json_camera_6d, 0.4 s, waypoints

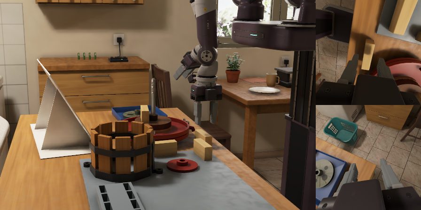R 106 -137 1921, -52 60 61, 66 -17 73, 54. L 162 52 1419, 0 97 23, -95 7 -30, 46. Base. Camera 465, 1 -97 -23
{"right": {"position": [0.106, -0.137, 1.921], "rotation": [-0.538, -0.784, 0.310, 0.665, -0.168, 0.728], "gripper": 0.054}, "left": {"position": [0.162, 0.052, 1.419], "rotation": [0.306, 0.216, -0.927, -0.952, 0.065, -0.299], "gripper": 0.046}, "base": [0.000, 0.000, 0.000]}

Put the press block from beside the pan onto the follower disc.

{"right": {"position": [0.106, -0.137, 1.921], "rotation": [-0.537, -0.785, 0.309, 0.665, -0.168, 0.728], "gripper": 0.054}, "left": {"position": [0.167, 0.072, 1.409], "rotation": [0.310, 0.218, -0.925, -0.951, 0.061, -0.304], "gripper": 0.046}, "base": [0.000, 0.000, 0.000]}
